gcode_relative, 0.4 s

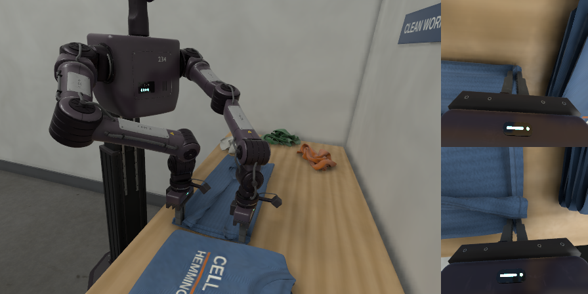R 377 -83 817, 0 0 -100, 39 -92 0, 8. L 577 0 817, 1 0 -100, 38 -92 0, 8. Base. Camera 945 -587 1372, -59 72 -36, 75 65 7

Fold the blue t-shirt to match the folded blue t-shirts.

T1 G91 G1 X-0.5 Y0.6 Z2.6 A0.3 B-0.2 C0.0 S5.1
T2 G91 G1 X0.1 Y0.8 Z2.9 A-0.2 B0.0 C0.0 S5.5
